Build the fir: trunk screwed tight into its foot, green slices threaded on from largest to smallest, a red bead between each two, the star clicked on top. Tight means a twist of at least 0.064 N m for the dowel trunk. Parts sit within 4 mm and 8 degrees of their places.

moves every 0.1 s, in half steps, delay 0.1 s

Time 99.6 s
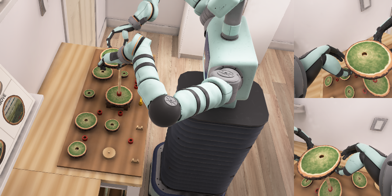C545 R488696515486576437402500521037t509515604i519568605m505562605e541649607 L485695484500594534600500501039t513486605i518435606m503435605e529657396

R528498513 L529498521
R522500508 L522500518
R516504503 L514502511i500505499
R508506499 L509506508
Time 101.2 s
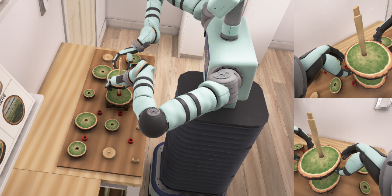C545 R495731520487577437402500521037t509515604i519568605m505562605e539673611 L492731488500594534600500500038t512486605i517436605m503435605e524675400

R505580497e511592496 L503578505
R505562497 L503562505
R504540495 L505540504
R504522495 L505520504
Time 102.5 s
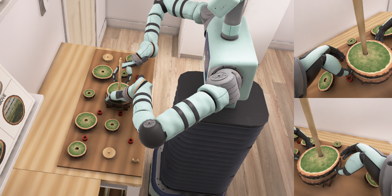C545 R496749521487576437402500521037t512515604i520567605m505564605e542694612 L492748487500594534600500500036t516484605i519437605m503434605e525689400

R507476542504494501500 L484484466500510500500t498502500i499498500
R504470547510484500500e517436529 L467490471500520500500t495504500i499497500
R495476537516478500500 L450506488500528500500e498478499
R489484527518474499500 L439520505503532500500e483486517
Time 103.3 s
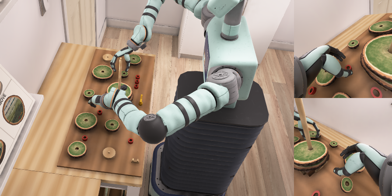C545 R494742535503587451400499491041t513512604i520566605m505566605e546672618 L474753483512593534594500467041t513487605i518434605m503434605e524682400

R494488513514482501500 L498520499
R497492507510488500500
R499496504
R502496501501498498500
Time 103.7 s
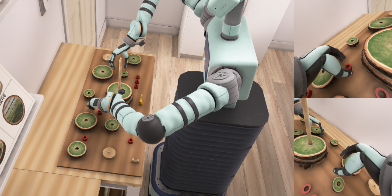C545 R492741538508591460402500479041t513512604i520566605m505566605e544662615 L473757483512593534594500465041t513488605i518434605m503434605e523685402

hold
hold
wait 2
R501498498
R501498496
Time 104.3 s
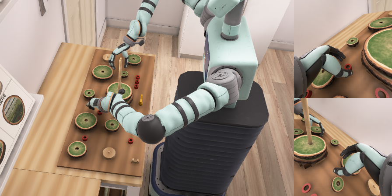C545 R492741538509591460402500478041t513512604i520566605m505566605e544661614 L473757483512593534594500465041t513488605i518434605m503434605e523685402

hold
hold
hold
R502498504500502500500t500503500m500499500 L503514500t500494500i500505500m500505500
R499500507500506500500t500505500i500498500m500498500 L501528498t500489500i500510500m500511500
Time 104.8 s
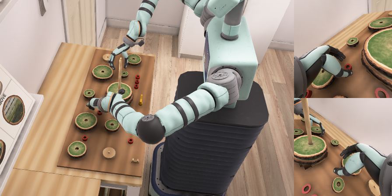C545 R492741538509591460402500478041t513512604i520566605m505566605e544661614 L473757483512593534594500465041t513488605i518434605m503434605e523685402

R498500506502508501500t500502500i500499500m500499500 L501522498t500496500i500502500m500501500
R498500506502508501500t500503500i500498500m500499500 L503510500i500501500m500501500
R498500509500510500500t500498500i500499500 Lt500497500i500504500m500503500
R497502513500514500500 Li500503500m500503500
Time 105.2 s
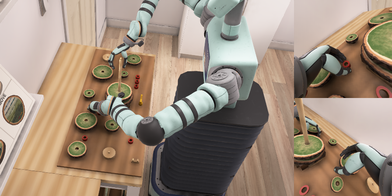C545 R491742539507592461401500484036t513516604i520565605m505565605e544663615 L473762483512593534594500465030t513482605i518439605m503438605e523689402

R496502515502516501500 L503498500t500495499i500503500
R493502515502516501500 Lt500496499i500503500m500502500
R493504515501516498500 Lt500497499
R493502515501518498500
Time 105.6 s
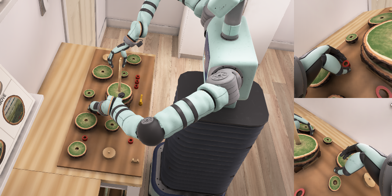C545 R490743543502592461400500495038t513514604i520564605m505565605e545665616 L473762483512593534594500465022t513477604i518443605m503442605e523689402

R493504515502518501500 Lt500498500m500502500
R495504516502518501500 Li500502499
R495502516502518501500 Lt500498500
R493504515503518500500 Lt500497500m500501500
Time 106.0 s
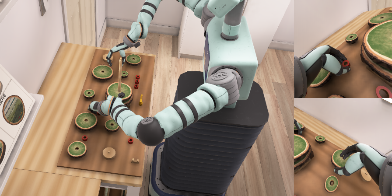C545 R487744546497592461400501509038t513514604i520564605m505565605e546668617 L473763483512593534594500465019t513476604i518444605m503444605e523689402

R493504515503518500500e492502494
R494502513502518501500 L502496501i500502500
R494502513502518501500 L502480501t500497499i500503500m500501500
R493502515501518498500 L506458502500502500500
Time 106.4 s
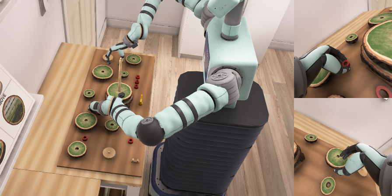C545 R486745549493593463402501521038t513514604i520564605m505565605e545669617 L473763483512593534594500465018t513475604i518444605m503444605e523689402

R493502515501518498500 L511432509500504500500t500498500m500501500
R493502515502518501500 L516412513500506500500t500499500i499502500e496434499
R495504516502520501500 L517398517500506500500
R495504516503520500500 L519394518498508499500t501499500
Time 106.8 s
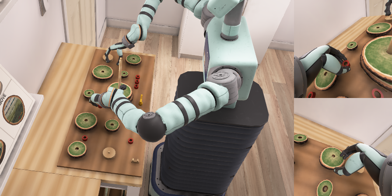C545 R483747553488593466407501536038t513514604i520564605m505565605e544670616 L475749484513593534593501463018t512476604i518445606m503445605e523679401

R493504515503518500500 L521392519498508499500
R493504515503518500500 L521392519500508500500i500501499
R493504515502516501500 L519392521501508498500
R493506515500516500500 L519392521501508498500
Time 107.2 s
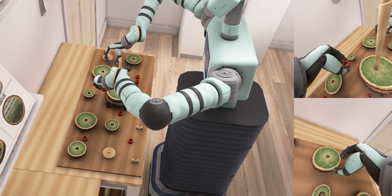C545 R481748557483594469413500549038t513514604i520564605m505565605e543671615 L479726488514594532591501458019t513476605i517445606m504445605e525664400

R494506513501516498500 L521390519500508500500
R496508512503516500500 L521396519500508500500
R498510509502510501500e490506490 L524418524500506500500t500499499e506458515
R499512504500504500500 L529442528500506500500
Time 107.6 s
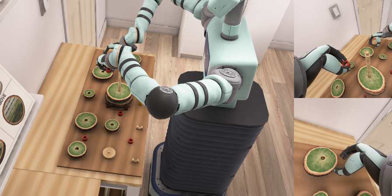C545 R479750560480594472419500559038t513514604i520564605m505565605e542673614 L483703493516593532588501453019t513476605i517445605m504445605e527652401

R500512503500502500500 L526462526
R502510501500502500500 L522478520501504498500
R500508500 L517490517t500497500i500502500
R501506498 L514496511t500496500i500503500m500501500
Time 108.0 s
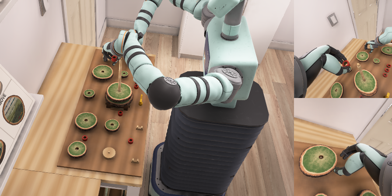C545 R479754561479594473421500561038t513514604i520564605m505565605e541675613 L488694498518593531587500450019t513476604i517445605m504445605e528647404

R503502500502502501500 L511498506
R503500500 L507498503
R503498500500500500500 Lt500498499i500502499
hold
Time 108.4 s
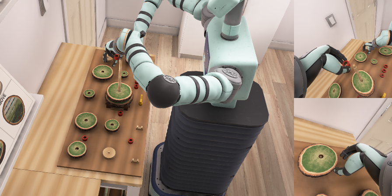C545 R479755561479594473422500562038t513514604i520564605m505565605e540676612 L490694500518593531586500450018t513476605i518445606m503446605e527646405

hold
Lt500499500i500501500m500499500
L503498500
L509498505497500500500
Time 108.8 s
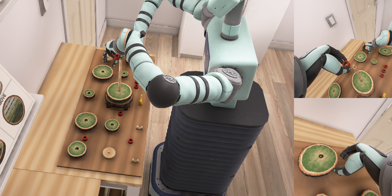C545 R479755561479594473421500562038t513514604i520564605m505565605e541676613 L490694500518593531586500450018t513476604i518445605m503446605e527646405

L517498511
L520498514498500499500m500501500
L518498512498502499500
R501498498 L514500508
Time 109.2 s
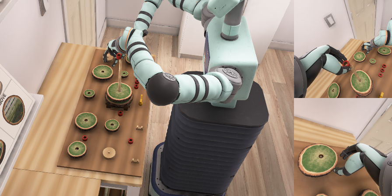C545 R479755561479594473421500562038t513514604i520564605m505565605e541676613 L492694502518594530586499450019t513476605i518445605m503445605e527645406

L509504502
L504510498
L501516498
L503520500
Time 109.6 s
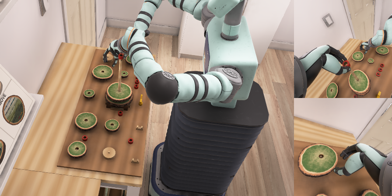C545 R479755561479594473421500562038t513514604i520564605m505565605e540676612 L494696503519594529586499449019t513477605i518445605m503446605e526645407

L503526500
L503538500
L503550500
L503566500
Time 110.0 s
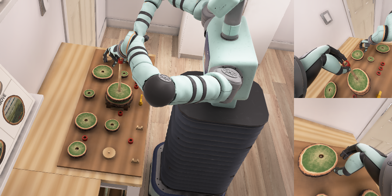C545 R479755561479594473421500562038t513514604i520564605m505565605e540676612 L494703503519594529586499449019t513477605i518445605m503446605e524649407

L501580498
L501588498
L503588500e481556511
L503588500
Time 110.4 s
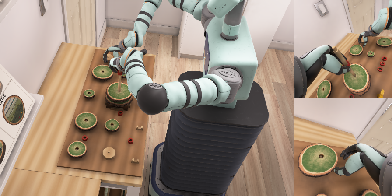C545 R479755561479594473421500562038t513514604i520564605m505565605e540676612 L494720503519594529586498449019t513477605i518445605m503446605e521659408

L501584498
L504570498
L504554498
L503532500
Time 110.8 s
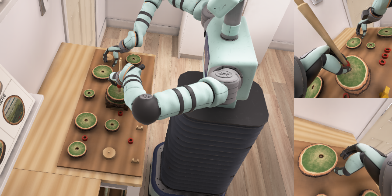C545 R479755561479594473421500562038t513514604i520564605m505565605e540676613 L494737503519594529586498449019t513477605i518445605m503446605e518672409

L503516500
hold
hold
Li500501500
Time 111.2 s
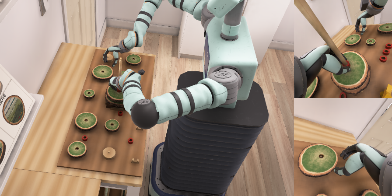C545 R479755561479594473421500562038t513514604i520564605m505565605e540676613 L494744503519594529586499449019t513477605i518445605m503446605e518677410

hold
Lt500499500
R503496500500502500500 Li500501500
R504496498500504500500 L501494498t500501500i500499500m500499500
R505496497500506500500 L496490489t500502500m500498500
R505498497500506500500 L486486479t500503500i500497500m500497500
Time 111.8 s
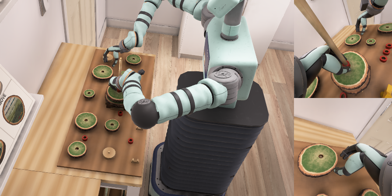C545 R479755561479594473422500563038t513514604i520564605m505565605e540676612 L494744503519594529586499449019t513477605i518445606m503446605e518676410

R505498497500506500500 L474476469t500503500i500497500m500497500
R505496497500506500500 L463464470501498498500t500506500i500493500m500493500
R504496498500506500500 L459448503504498498500t500507500i500493500m500492500e495450519
R504498498500506500500 L459434541504500498500e483450543
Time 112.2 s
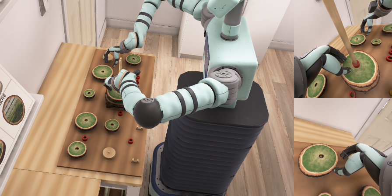C545 R480755560477594474425500567038t513514604i520564605m505565605e540676612 L488739498519593530586499449026t512480605i518441606m503442605e520671406

L461428561504500498500
L460436565507500498500
L456464570508500496500
L453498570508500496500
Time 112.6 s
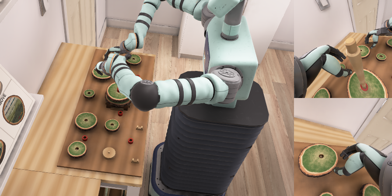C545 R480755560477594475427500569038t513514604i520564605m505565605e539677611 L478725509521592534586499449038t512486605i518435606m503435605e516662417

L457536563508498499500
L463566555508498499500
L467578550507498498500
L470580547506498499500
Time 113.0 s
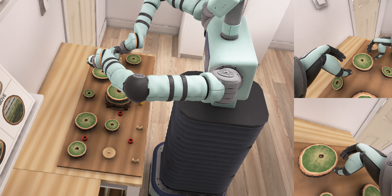C545 R480755560477594475427500568038t513514604i520564605m505565605e539677611 L470730522524589538586499449038t512486605i518435606m503435605e511671431

L475580541506498499500
L478574534506498499500
L488560518
L498544506
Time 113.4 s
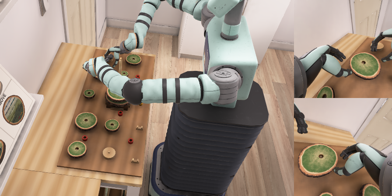C545 R480755560477594475427500568038t513514604i520564605m505565605e539677611 L462749534526587542586499449038t512486605i518435606m503435605e511689445

L503524500
hold
L503498497
hold
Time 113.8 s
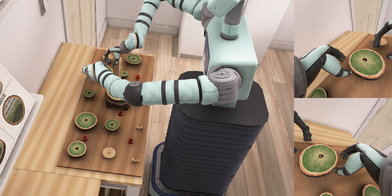C545 R480755560477594475427500568038t513514604i520564605m505565605e539676611 L461755535525587543586499450038t512486605i518435606m503435605e512694447

R501498498 L503498497
R503508500 L504508498502500501500
R504520498 L504518498
R503520497e500532497 L506518499
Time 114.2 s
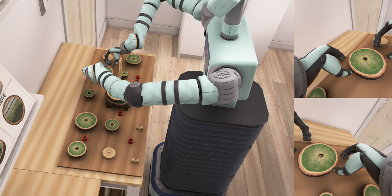C545 R480757561477594475427500569038t513514604i520564605m505565605e539677611 L461757535525587543587500450038t512486605i518435606m503435605e512695448

R499514494e501532498 L507514501
R498506493 L507506503
R496498492 L508498506
R496494492 L509496505
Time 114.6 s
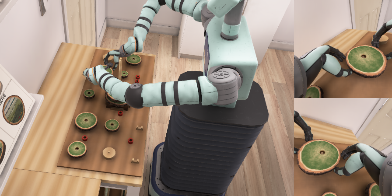C545 R479760560477594475427500568038t513514604i520564605m505565605e539682611 L462760535525587543587500450038t512486605i518435606m503435605e513697449

R499496492t500500501 L507496503
R499494494i501500500 L506494502t502500500
R499490494 L506490502
R499476494 L506476502t503500500i501501499e494480501
